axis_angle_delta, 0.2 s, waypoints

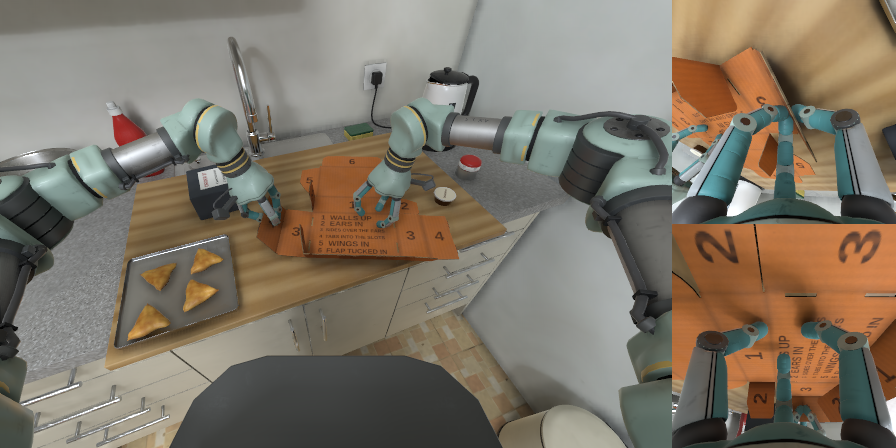R 581 -95 52, 1 22 -98, -85 52 10, 44, tips 0 -30 147, 26 16 147, -26 15 146. L 541 140 75, 2 -31 -95, -7 95 -31, 2, tips 0 16 143, 6 1 145, -5 0 146. Base. Head 0 47. Camera 104 0 526, 68 0 -73, 0 -100 0

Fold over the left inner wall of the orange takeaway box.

right position: -0.2 0.1 -1.2; rotation: 0.64 0.76 0.00 0.7; gripper: 5.4; thumb: 0.0 -0.5 0.2; index: 0.7 0.7 0.3; middle: 0.0 0.0 0.0
left position: 0.1 0.2 -0.1; rotation: 0.65 0.54 0.54 0.2; gripper: 1.8; thumb: 0.0 -1.4 -0.7; index: -2.6 1.1 -2.0; middle: 2.7 1.3 -2.1
base: 0.0 0.0 0.0
head: -0.1 0.0
